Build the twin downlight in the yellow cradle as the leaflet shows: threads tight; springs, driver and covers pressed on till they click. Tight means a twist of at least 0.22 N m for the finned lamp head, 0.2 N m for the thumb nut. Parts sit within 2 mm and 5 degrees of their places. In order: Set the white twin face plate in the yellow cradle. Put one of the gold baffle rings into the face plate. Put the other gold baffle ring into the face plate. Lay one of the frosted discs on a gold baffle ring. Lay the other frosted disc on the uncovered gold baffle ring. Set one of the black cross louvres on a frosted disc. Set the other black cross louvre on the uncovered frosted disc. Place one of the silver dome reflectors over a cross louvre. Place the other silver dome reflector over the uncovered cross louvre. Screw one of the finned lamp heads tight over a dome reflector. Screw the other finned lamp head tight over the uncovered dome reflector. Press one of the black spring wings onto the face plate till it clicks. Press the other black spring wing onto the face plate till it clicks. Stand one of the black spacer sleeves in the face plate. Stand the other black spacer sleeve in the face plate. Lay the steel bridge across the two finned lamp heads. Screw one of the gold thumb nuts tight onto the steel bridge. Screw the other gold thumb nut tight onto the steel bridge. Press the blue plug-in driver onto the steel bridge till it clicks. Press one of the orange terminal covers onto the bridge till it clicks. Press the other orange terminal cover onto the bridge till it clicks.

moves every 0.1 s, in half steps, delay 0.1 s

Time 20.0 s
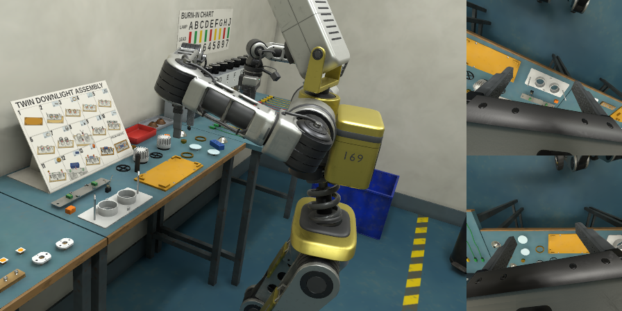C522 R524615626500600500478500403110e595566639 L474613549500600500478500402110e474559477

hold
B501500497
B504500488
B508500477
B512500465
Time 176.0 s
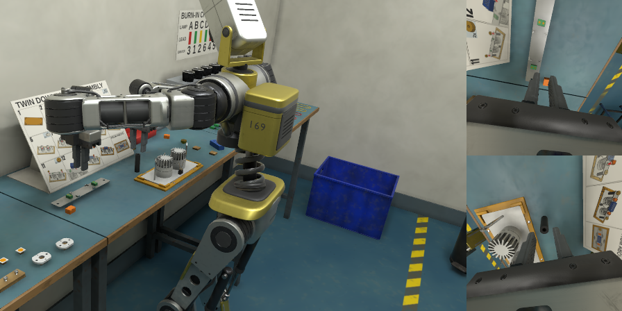C522 R431658610500600500410501543033e485613658 L401651548500600500590500456017e415584478

hold
hold
R500506500
R502514499
R502522499
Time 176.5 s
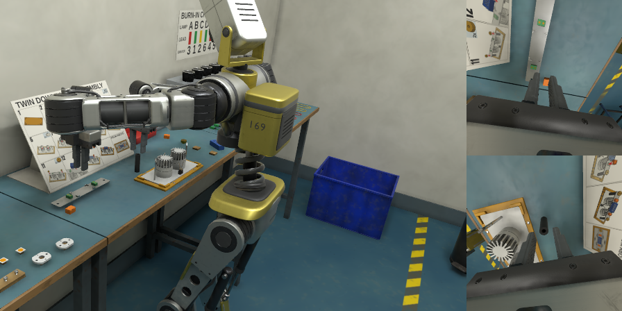C522 R431660610500600500410500543033e485614658 L401651548500600500590500456017e415584478

R500528500
R500530500
R500528500
R500520500501500502500
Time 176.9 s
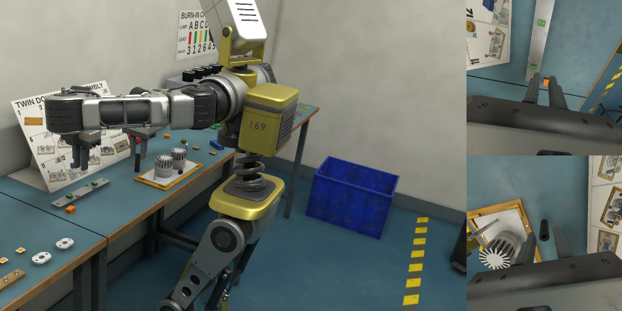C522 R432666610500600500410500543033e486616657 L401651548500600500590500457017e415584478

R500512500
hold
R500502500
R500500500500500500468
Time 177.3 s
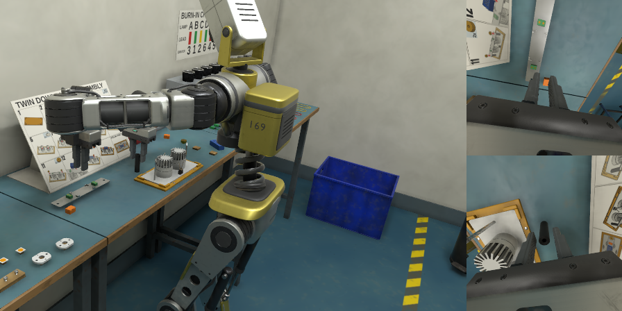C522 R432668610499600500410499543033e487617657 L401651548500600500590500457017e415584478

R500500500
hold
hold
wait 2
R500474500
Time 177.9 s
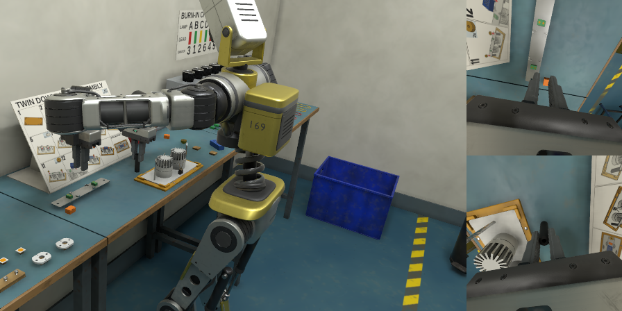C522 R432668610499600500410499543017e487617657 L401651548500600500590500457017e415584478

R502444499
R511418489
R525404475e477446513
R546412452e472424515 Le500492500
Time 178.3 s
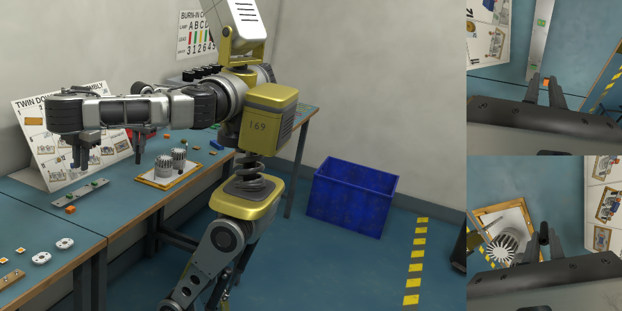C522 R433657609499600500410499543017e485613658 L401651548500600500590500457017e415584478

R563430436e469414510
R567448435e471432498
R561462442e475452491
R541488458e481468490
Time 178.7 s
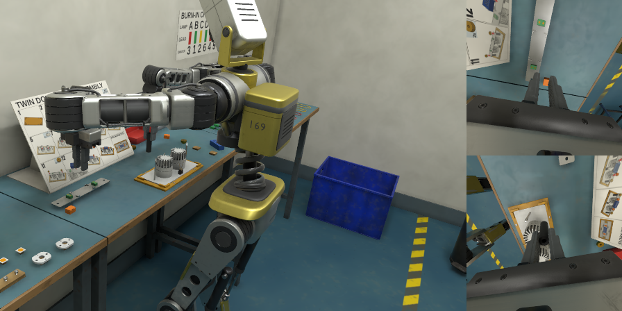C522 R444641598499600500410499543017e479597660 L401651548500600500590500456017e415583478

R521510477e492490497
R509512490e497500497
R503506497
hold
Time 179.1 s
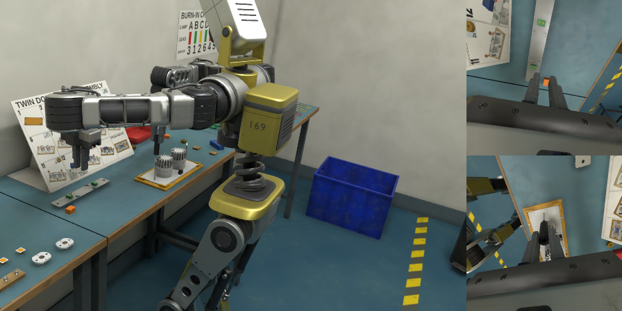C522 R450641592499600500410499543017e476593659 L401651548500600500590500456017e415584478

hold
R499508503
R499514503
R500514500
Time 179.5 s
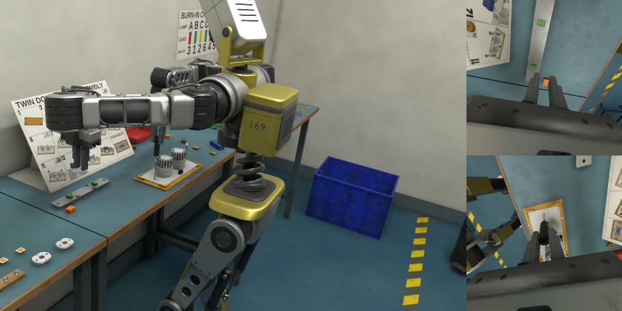C522 R450642592499600500410500543017e476594659 L401651548500600500590500456017e415584478

R500510500
R500508500
R500508500
R500508500
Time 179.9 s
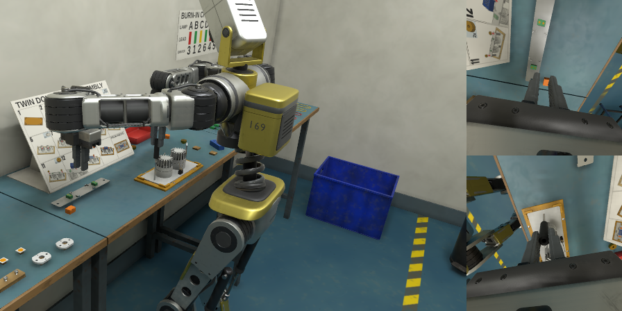C522 R450644592499600500410500543017e477595659 L401651548500600500590500457017e415584478

R500506500
R500504500
hold
hold
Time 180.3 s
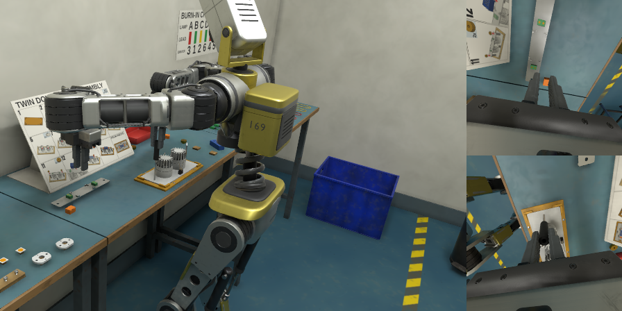C522 R450645592499600500410499543017e477596659 L401651548500600500590500457017e415584478

hold
R500512500
R500526500
R500540500
R500550500
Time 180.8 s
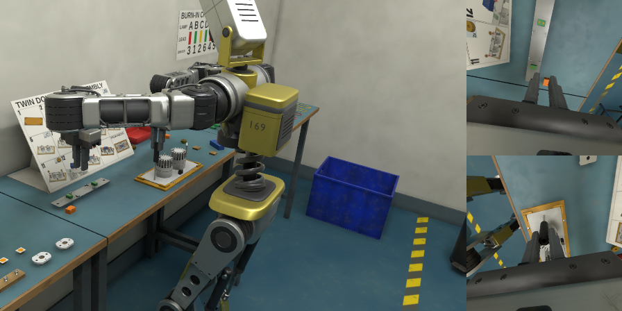C522 R450648592500600500410500543017e477597659 L401651548500600500590500457017e415584478

R500554500
R500552500
R500542500
R500532500
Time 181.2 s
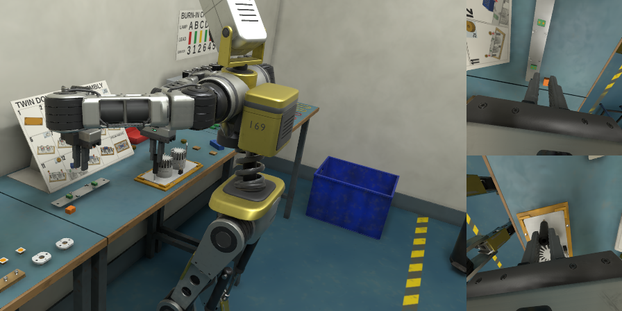C522 R450659592500600500410500543017e479603658 L401651548500600500590500456017e415584478

R500522500
R500512500
R500506500
hold
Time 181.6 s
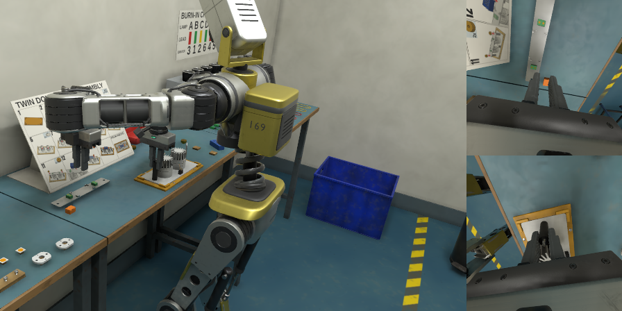C522 R450665592499600500410499543017e480605658 L401651548500600500590500456017e415584478

hold
R500500500499500498515
R500500500499500498511
R500496500 L499504503500500500535
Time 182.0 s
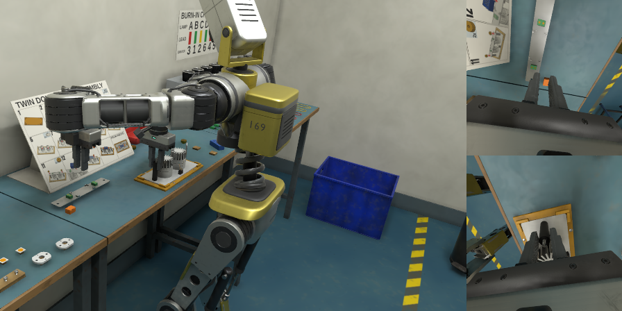C522 R450665592500600500410500543032e480605658 L401651548500600500590500457017e415584478

R500474500 L497522514
R499452503500502500500 L494544528500498500500
R495436515502514499500 L490562540
R492434533506530498500 L490572547
